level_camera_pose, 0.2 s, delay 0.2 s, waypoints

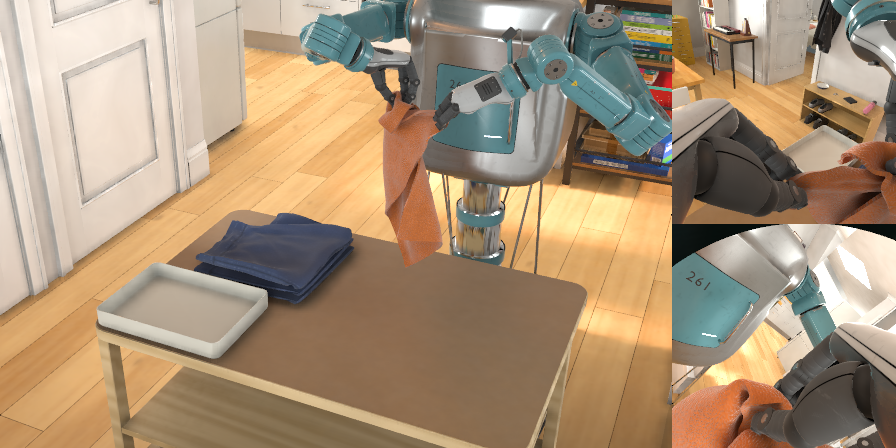R 129 582 1604, 32 94 14, 85 -35 40, 3, tips 21 34 125, 20 55 127, 4 48 124. L 199 584 1511, -45 71 54, 77 0 64, 0, tips 14 -39 126, 21 -53 126, 3 -51 126. Base. Camera 1829, 0 47 88, 100 0 0
R532645651532594514585465540003t500500500i500500500m500500500 L550646628455571554577500564000t500500500i500500500m500500500 B500500500

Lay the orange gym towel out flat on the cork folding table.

R532645651531594515585465540020t494490499i501517501m499520502 L550646627454571554577500564000t502481493i499514494m501506497
